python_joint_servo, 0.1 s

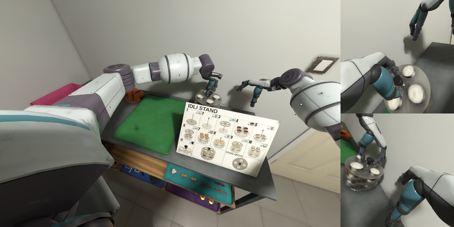R joints 96 11 -68 50 90 -50 -30, 959 104 194, 11 18 -98, 52 83 21, 119, tips 21 -14 152, 30 130 154, 6 130 154. L joints 94 50 -75 86 58 -62 40, 870 317 174, 0 -1 -100, -100 -1 0, 41, tips 21 -27 154, 34 -89 155, 9 -89 154. Torso joints 505. Base. Head 42 43. Camera 159 56 629, 54 49 -69, 67 -74 0
right.servo_j([1.667, 0.197, -1.195, 0.878, 1.566, -0.876, -0.523])
right.gripper.move(0.119)
right.move_thumb(0.021, -0.014, 0.152)
right.move_index(0.030, 0.130, 0.154)
right.move_middle(0.006, 0.130, 0.154)
left.servo_j([1.646, 0.881, -1.314, 1.505, 1.013, -1.087, 0.704])
left.gripper.move(0.041)
left.move_thumb(0.021, -0.027, 0.154)
left.move_index(0.034, -0.089, 0.155)
left.move_middle(0.009, -0.089, 0.154)
torso.move(0.505)
base.move(0.000, 0.000, 0.000)
head.move(0.735, 0.758)

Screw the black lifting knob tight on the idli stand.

right.servo_j([1.667, 0.197, -1.195, 0.877, 1.566, -0.876, -0.524])
right.move_middle(0.006, 0.130, 0.155)
left.servo_j([1.646, 0.818, -1.316, 1.525, 0.804, -1.336, 1.158])
left.move_index(0.033, -0.089, 0.155)
left.move_middle(0.009, -0.090, 0.155)
head.move(0.735, 0.757)
